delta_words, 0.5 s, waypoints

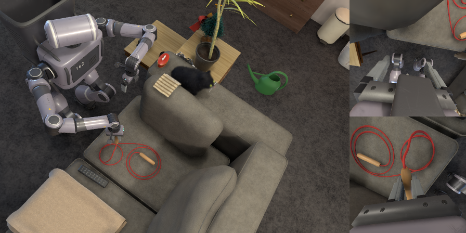R -8 1607 676, 14 99 -7, -99 14 -1, 23. L 35 1471 975, 0 100 0, -56 0 -83, 94. Camera 1754, 18 87 46, 98 -21 0

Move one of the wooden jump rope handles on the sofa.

R right 8 down 77 near 11 ccw 27 tipleft 7 close 23 L up 1
